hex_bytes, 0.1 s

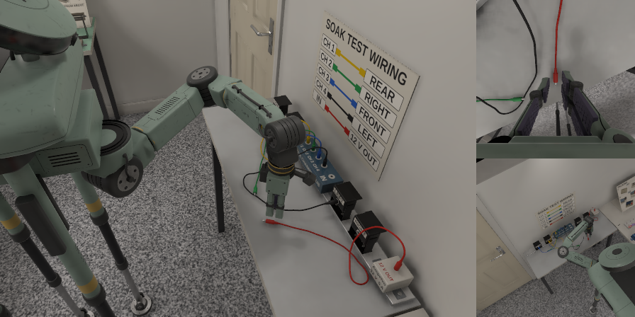R 97 683 578, -1 100 0, -26 0 -97, 22. Base. Camera 756, 0 66 75, 100 1 0

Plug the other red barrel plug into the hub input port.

80A8038A2800800800D1D800800800
